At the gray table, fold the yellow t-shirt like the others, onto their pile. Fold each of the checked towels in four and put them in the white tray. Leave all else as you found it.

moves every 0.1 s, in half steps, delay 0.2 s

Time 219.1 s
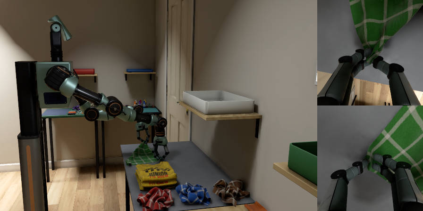C510 R503657668504600508410500543008t500488645i512515646m488511646e435569629 L474651726521597488404518477000t500503644i512496648m488498645e385598715

Rt500504500m500495500
Rt500504500i500496500m500495500
Rt500504501i500496501m500495500
Rt500505500m500494499
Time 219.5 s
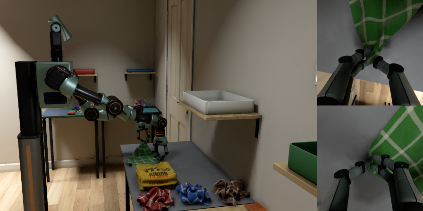C510 R503657668503600508410500543000t500492645i512512646m488506647e435568629 L474651726521597488404518477000t500503644i512496648m488498645e385598715

R494504496t500501500i500495501m500496499
Rt500500499i500494500m500496498
Ri500494499
R495504494i500493499
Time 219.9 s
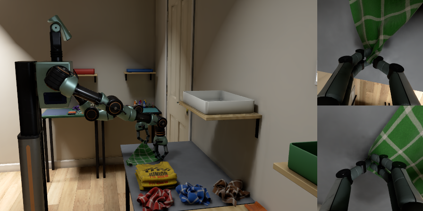C510 R503657668504600508410500543000t500493647i512509647m488507648e436568629 L474651726521597488404518477000t500503644i512496648m488498645e385598715

hold
Ri500494500
Rt500511495i500493497m500491496
Rt500520489i500486492m500484492
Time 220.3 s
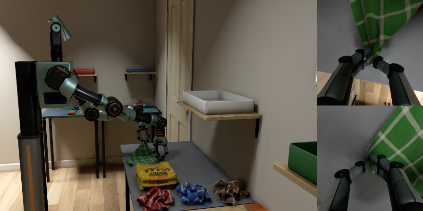C510 R503657668504600508410500543000t500491646i512505647m488505648e435570629 L474651726521597488404518477000t500503644i512496648m488498645e385598715

R496504495t500527484i500480488m500478488
hold
Rt500525485i500481490
hold
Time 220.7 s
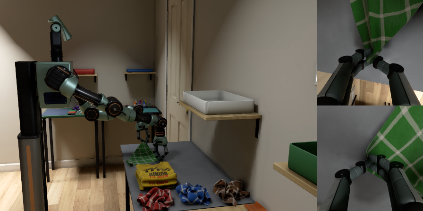C510 R503657668504600508410500543000t500494645i512504646m488505647e435569629 L474651726521597488404518477000t500503644i512496648m488498645e385598715

R496502495
hold
R497504495
hold
hold
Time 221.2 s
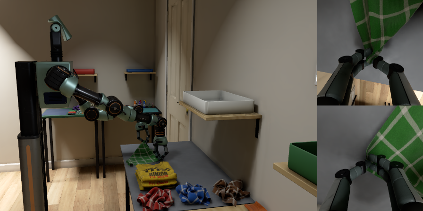C510 R503657668504600508410500543000t500494645i512504646m488505647e435568629 L474651726521597488404518477000t500503644i512496648m488498645e385598715

R497502493
hold
hold
R496504495
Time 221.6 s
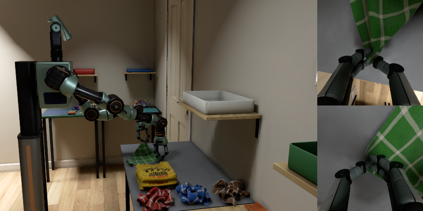C510 R503657668504600508410500543000t500494645i512504646m488505647e436566629 L474651726521597488404518477000t500503644i512496648m488498645e385598715

hold
hold
R496502495
hold
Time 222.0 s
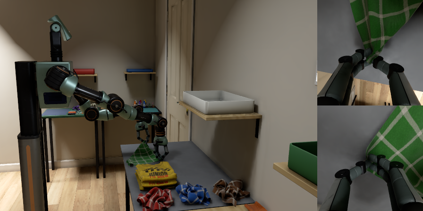C510 R503657668504600508410500543000t500494645i512504646m488505647e437565629 L474651726521597488404518477000t500503644i512496648m488498645e385598715

hold
hold
R493492494504500498500 L498492496499500498500
R491480491 L500484496498500496500
R487470491505500497500 L499480494497502495500
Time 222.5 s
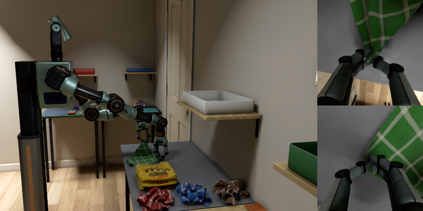C510 R503657668504600508410500543000t500494645i512504646m488505647e437565629 L474651726521597488404518477000t500503644i512496648m488498645e385598715

R488464494505500497500 L498480492497502495500
R488468494505500497500 L498482492497500495500
R489458492506500495500 L502472490497500493500
R486444484507500492500 L503458488496500491500
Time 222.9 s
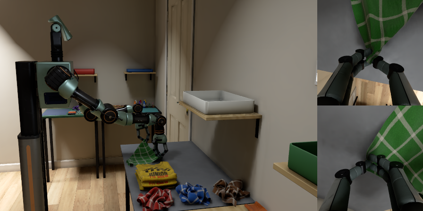C510 R502653666505599511410500543000t500494645i512504646m488505647e428580627 L475648725524596486405520477000t500503644i512496648m488498645e383599715

R482434480508500489500 L504446485497500488500
R479430475510500489500 L505440482495500485500
R483428473511502486500 L506434484497500484500
R488426475513502485500 L507432486497498484500
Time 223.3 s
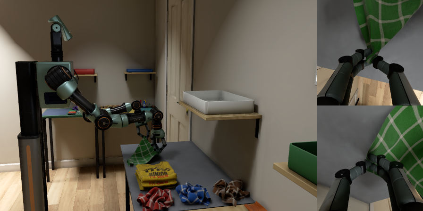C510 R500642664510598516410503543000t500494645i512504646m488505647e419588625 L476641723530594484406526476000t500503644i512496648m488498645e382600714

R492426479513500485500 L507430488499498483500
R494426483513500485500 L508430489499498483500
R495426485512500483500 L509424491500498482500
R497426488512500483500 L508424494501498484500
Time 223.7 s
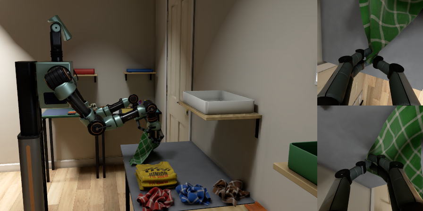C510 R497627659521595524411508544000t500494645i512504646m488505647e412594622 L478627720541589482410536475000t500503645i512496648m488498645e381600712

R496426491509502482500 L509424496501500484500
R497426495511502481500 L513426498501500484500
R502428499511502481500 L514426502503498483500
R512430501509502482500 L518428505503496483500
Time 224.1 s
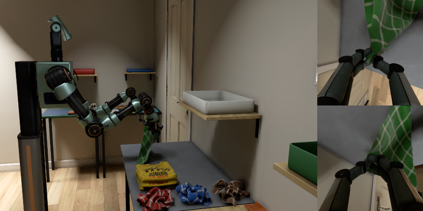C510 R497612657532589532412516545000t500494645i512504646m488505647e409596621 L480611719552584483415547474000t500503645i512496648m488498645e382600710

R520428506508502483500 L522428505503498483500
R528432507506502484500 L525434506503498483500
R523448507505502487500 L519448507505498487500
R510476502 L508476503
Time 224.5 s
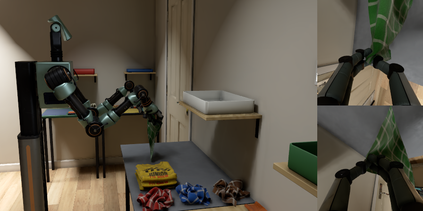C510 R499597657544582537415524548000t500494645i512504646m488505647e411596622 L484597719561578485422557473000t500503645i512496648m488498645e386597710

R500492500501500497500
hold
hold
R497500499 L497498499
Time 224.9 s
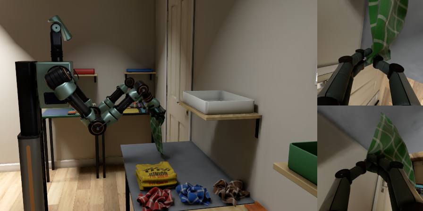C510 R503591658549579538417528549000t500494645i512504646m488505647e413594623 L487590720566574487426562474000t500503645i512496648m488498645e389596710

hold
hold
hold
hold
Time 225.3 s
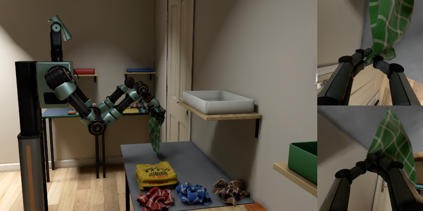C510 R503591658549578538417528549000t500494645i512504646m488505647e413594622 L487590720566574487426562474000t500503645i512496648m488498645e389596709

hold
hold
hold
hold
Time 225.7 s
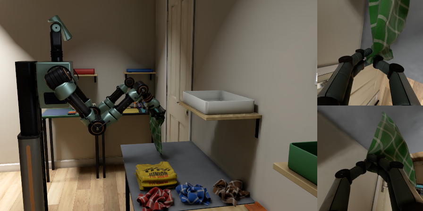C510 R503591658549578538417528549000t500494645i512504646m488505647e413594622 L487590720566574487426562474000t500503645i512496648m488498645e389596709

hold
hold
hold
hold
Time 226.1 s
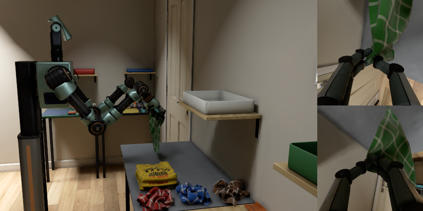C510 R503591658549578538417528549000t500494645i512504646m488505647e413594622 L487590720566574487426562474000t500503645i512496648m488498645e389596709

hold
hold
hold
hold
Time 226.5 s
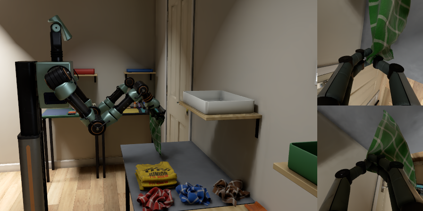C510 R503591658549578538417528549000t500494645i512504646m488505647e413594622 L487590720566574487426562474000t500503645i512496648m488498645e389596709

hold
hold
R517508508 L515510504
R533522513497500499500 L530524508
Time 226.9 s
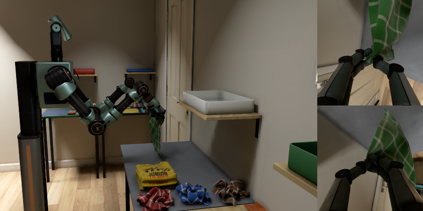C510 R503591658549578538417528549000t500494645i512504646m488505647e413594622 L487590720566574487426562474000t500503645i512496648m488498645e389596709

R535536512496500500500 L530538508
R521544508496500502500 L520546504501500502500
R504548503498498505500 L503552501500504504500
R490552498497498508500 L490552498502506508500
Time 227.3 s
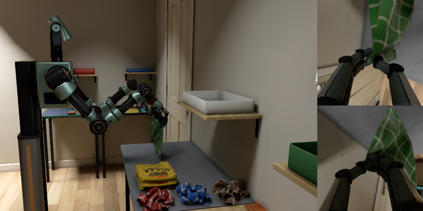C510 R508595660549579537417528548000t500494645i512504646m488505647e415593622 L492595721566574487426561474000t500503645i512496648m488498645e389595711

R484550494498498510500 L483550497502506508500
R479548492497498512500 L479548492500508509500
R472546491498498514500 L472546491500508509500
R467544491498498514500 L467542491498508510500
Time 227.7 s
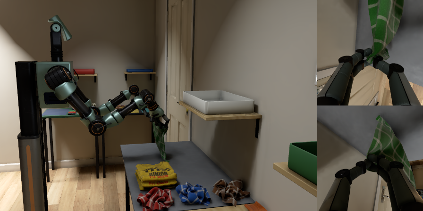C510 R508606660544582536415525547000t500494645i512504646m488505647e414594621 L492606721562578486422558477000t500503645i512496648m488498645e387597711

R464540488499498516500 L463540491498508510500
R462538489499498516500 L462538489496508511500
R462538489500496518500 L462540489496508511500
R462538489501496517500 L462540489496508511500
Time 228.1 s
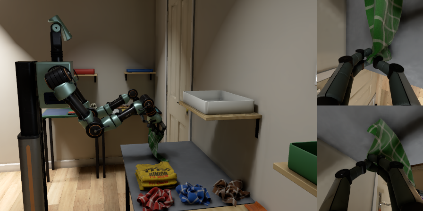C510 R502616658534587535412516545000t500494645i512504646m488505647e411597619 L485616720555581482417552481000t500503645i512496648m488498645e382600712

R461538488501496517500 L460538490495508513500
R461538488499498516500 L459536488495508513500
R459538488500496518500 L459536488495510513500
R459536488501496517500 L459536488493510514500
